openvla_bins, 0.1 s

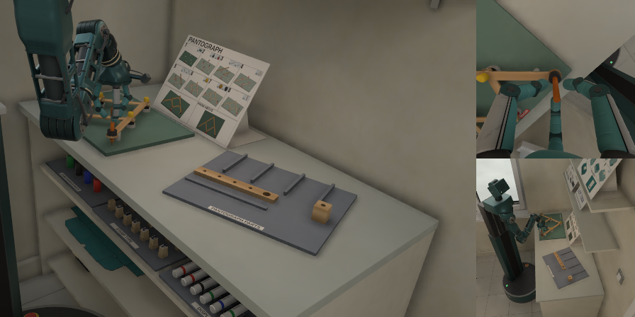R -359 -127 1326, -14 90 40, -59 25 -77, 29, tips 0 -23 152, 20 12 152, -20 11 152. Base. Camera 1393, 12 -90 -43

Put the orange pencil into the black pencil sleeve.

129 121 125 128 128 128 51 128 128 128 128 128 128 128 128 128 128 128 128
